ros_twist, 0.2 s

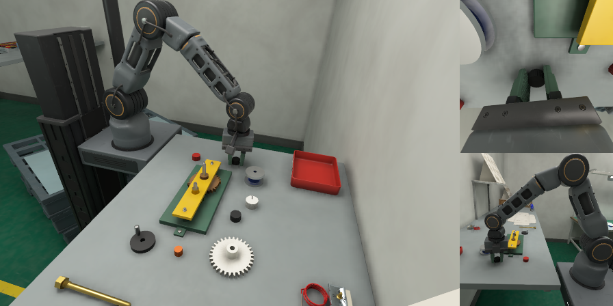R 487 -57 18, -1 0 -100, -98 -19 1, 27. Base. Camera 621 -750 482, -19 83 -53, 97 25 5

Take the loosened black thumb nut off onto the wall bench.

twist: {linear: {x: 0.001, y: 0.002, z: -0.020}, angular: {x: 0.00, y: 0.00, z: 0.00}}
gripper: {position: 0.038}
cmd_vel: {linear: {x: 0.000, y: 0.000}, angular: {z: 0.00}}
